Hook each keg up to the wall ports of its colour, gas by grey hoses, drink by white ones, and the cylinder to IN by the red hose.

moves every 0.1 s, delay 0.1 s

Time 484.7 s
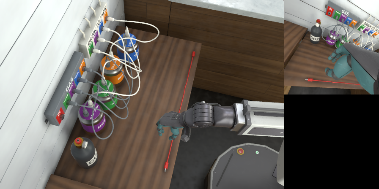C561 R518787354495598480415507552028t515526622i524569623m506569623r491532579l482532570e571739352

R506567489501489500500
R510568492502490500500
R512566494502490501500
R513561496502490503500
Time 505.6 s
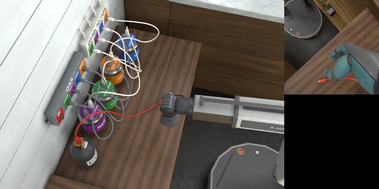C561 R538822400518576562501563423040t515520622i523575623m506575623r492531578l482532570e548762384

R541517531474497490500
R541518531472498493500
R542518532471499497500
R540517530473500500500
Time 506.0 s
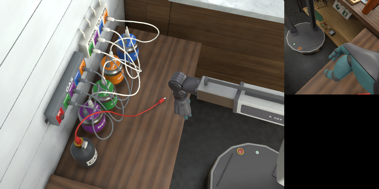C561 R556830411523593529509528404040t515520622i523575623m506575623r492531578l482532570e559770412

R536515527476501503500
R526511520482501503500
R516507512489501502500
R507504505
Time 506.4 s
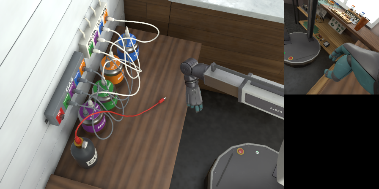C561 R567835418519598502507501400040t515520622i523575623m506575623r492531578l482532570e570778430

R502501502499500500500
hold
R499500501
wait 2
B503501500
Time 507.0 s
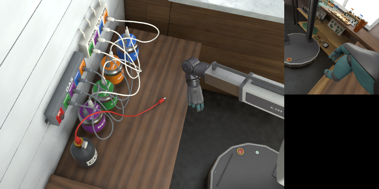C561 R568835419519598502507500400040t515520622i523575623m506575623r492531578l482532570e570778430

B512504500
B525508501
B538511501
B548514501
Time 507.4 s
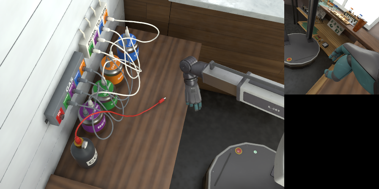C561 R561835420518598502507500400040t515520622i523575623m506575623r492531578l482532570e560779433

B555517500
B558518500
B559518501
B555516501
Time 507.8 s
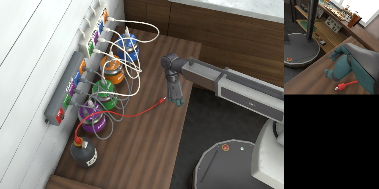C561 R537835427519598502508500400040t515520622i523575623m506575623r492531578l482532570e536778439

B548514501
B538512500
B526508500
B513504500
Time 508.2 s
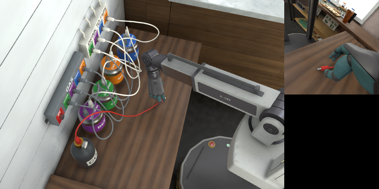C561 R517835432519598502508500400040t515520622i523575623m506575623r492531578l482532570e519778444

hold
hold
hold
hold
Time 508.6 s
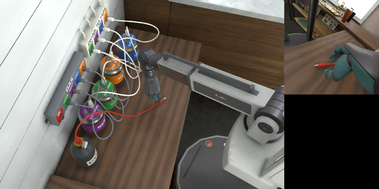C561 R516835432519598502508500400040t515520622i523575623m506575623r492531578l482532570e518778444

R501505500
R504510498
R507516497500499499500
R508521496
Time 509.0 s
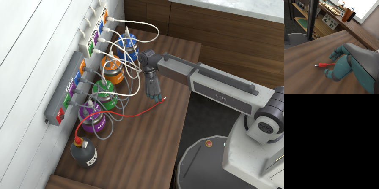C561 R517838432519598502508500400040t515520622i523575623m506575623r492531578l482532570e520782443

R507521497500499499500
R504518498
R502512500
R501507500
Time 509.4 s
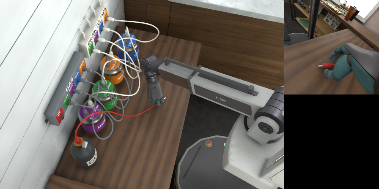C561 R519846430520598502509500400040t515520622i523575623m506575623r492531578l482532570e521788442

R501504498
R502502496500499500500
R505500492500498500500
R507500489500498500500m500502501
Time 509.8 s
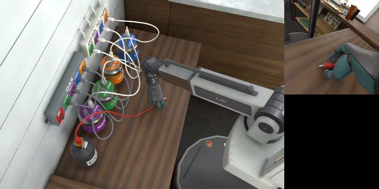C561 R520847429520598502510500401039t515520622i523575623m506573622r492531578l482532570e522789440

R508501486500498500500m500502501
R508501485500497500500m500502501
R508501486500497500500m500504501
R507501488500498500500
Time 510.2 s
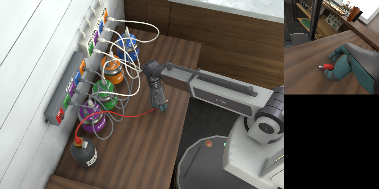C561 R524847423520598503514500401039t515520622i523575623m506573622r492531578l482532570e524788434

R506501491500498500500
R504501494m501505501
R502501497
hold
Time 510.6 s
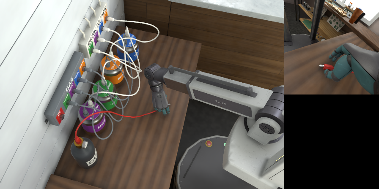C561 R526847419519598504516500401040t515520622i523575623m506575623r492531578l482532570e526788431

hold
hold
R500501501500494499500t500504500i500498500m500498500
R500501500500489499500t500505500i500496500m499495500
R500501500500487499500
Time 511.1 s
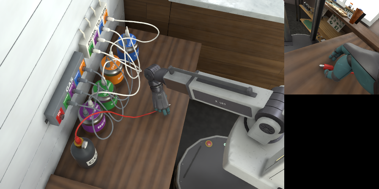C561 R526847419520598504522500402038t515522622i523574623m507575623r492531578l482532570e524788430

R500502501500487499500t500504500i500496500m500495500
R501502501500489499500t499504500i500496500m500495500
R501502502501493500500t499504500m500496500
R501503502501496500500t500504500i500496500m500496500
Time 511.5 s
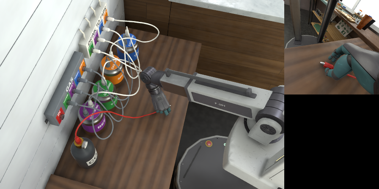C561 R526847419519598507537500407027t515526622i523569623m506568622r492531578l482532570e521788427

R501503502t500504500i500496500m500496500
Rt500504500i500496500
Rt500505500i500496500m500497501
R500503502t500505500i500496500m500497501
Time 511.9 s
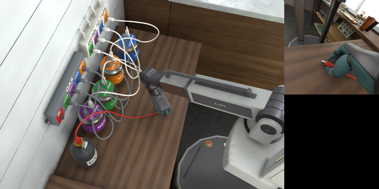C561 R527847419519598508540500408019t515531622i523564623m506565622r492531578l482532570e521789427

Rt500505500i500496500m500497501
Rt500499500i501500500m500496500
Ri500501500m500495500
Rm500495500
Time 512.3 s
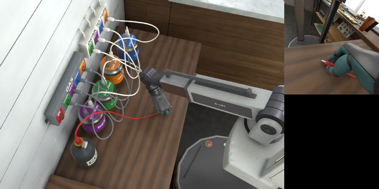C561 R527847419519598508540500408015t515533623i524562623m506564623r492531578l482532570e521788427

Rm500495500
Rt500502500i500499500m500499500
Rt501511497i499494499m500495498r500500498l501500499
Rt502519493i499490498m499491496r500499496l501499496
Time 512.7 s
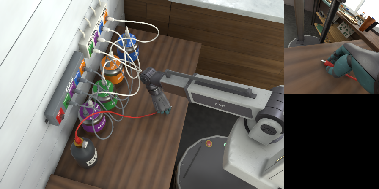C561 R527847419519598508540500408016t515532623i524563623m507562623r492531578l482532570e521788427

Rt502523490i498488497m499488495l502499496
Rr500499496l502499496
Ri498489497m499488495r500499496l502500496
Rr500499496l501499496
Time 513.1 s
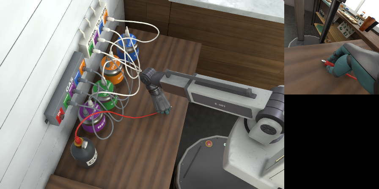C561 R527847419519598508540500408011t515535622i523560622m506561622r492530574l483531565e521789427

Rr500499496l501499496
R499501501502502500500r500499496l500499496
R499496499506506501500r500499496
R499489495511511501500r500499496l500500498
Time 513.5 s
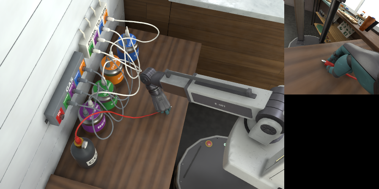C561 R527847419519598510538502407011t515534622i523560622m506561622r492529569l483530560e522787425

R499481489516516502500t502517493i499492498m500491496r500499496l501501498
R497477483519519502500t502515494i499493498m500492497r500500496
R494476478520521502500t502517494l500501499
R491476474520522502500t502516494
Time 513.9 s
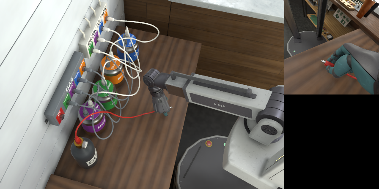C561 R526839414522593528515525404012t515534622i523560622m507561623r492528566l484531557e527775412

R488476470518523502500t502517493m499491496r499501497
R486477468517524501500t503519492i499492498m499490496
R484478466515524500500t503522491i499490497m499489495
R483477465513525499500
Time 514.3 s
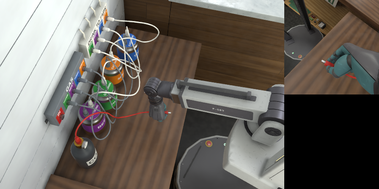C561 R521828401534583544483551416012t515534622i523560622m506561623r492529564l483531556e527765394

R482476465512525500500
R482475464511526501500
R483474464510527502500
R483473464509528503500
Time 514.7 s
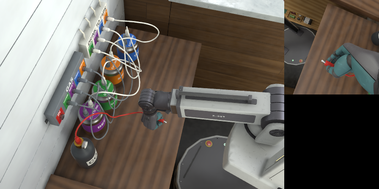C561 R515819388548576543459563434011t515534622i524560622m506561623r492529564l483531556e523758382

R484471464507528504500
R484469464506528506500
R483468464505529507500
R482467464504529508500
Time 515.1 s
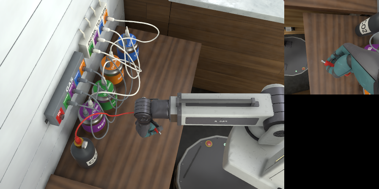C561 R507805369560575528432566469011t515534622i524560622m506561623r492529564l483531556e519745365

R480467466502529509500
R478466468501529510500
R476466469500529510500
R473466472499528510500
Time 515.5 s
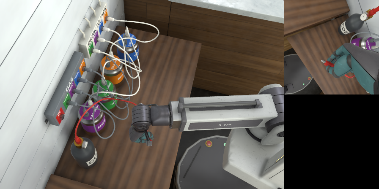C561 R498790353557582506418557504011t515534622i524560622m506561623r492529564l483531556e517732354

R470465476499528510500
R468465480499529509500
R466466485498529509500
R463468491498528509500
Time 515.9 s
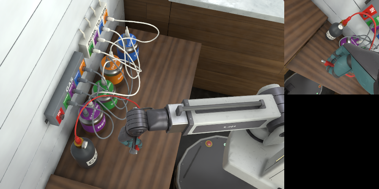C561 R485776342543589485419545539011t515534622i524560622m506561623r492529564l483531556e511720346

R462470497499528509500
R461472503499529508500
R461475510499529508500
R461479517500529508500
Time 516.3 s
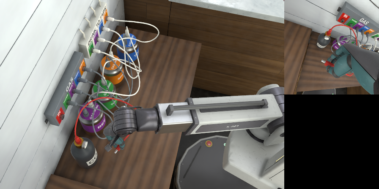C561 R468763341522593470437537569011t515534622i524560622m506561623r492529564l483531556e500711344

R462484522501529507500
R462490526501529506500
R463496531502530506500t504522491i498489497
R465503534504530506500
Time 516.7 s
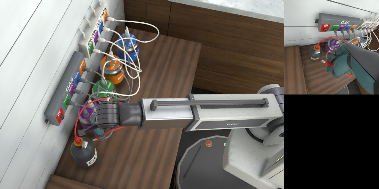C561 R450758350499594467469531590011t515534622i524560622m506561623r492529564l483531556e486707347

R468511534505529505500
R472519532505528504500
R478527526506526504500
R484529519507522503500
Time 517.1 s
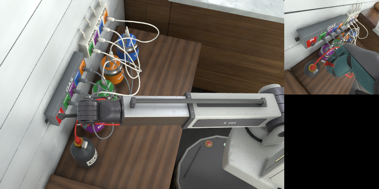C561 R437763364481596478507524597011t515534622i524559622m506561623r492529564l483531556e472715350

R491522511505515502500
R496513505503508501500t503518493i498493498m499491496
R500506501502503501500t503516494m500492497
Ri498493498
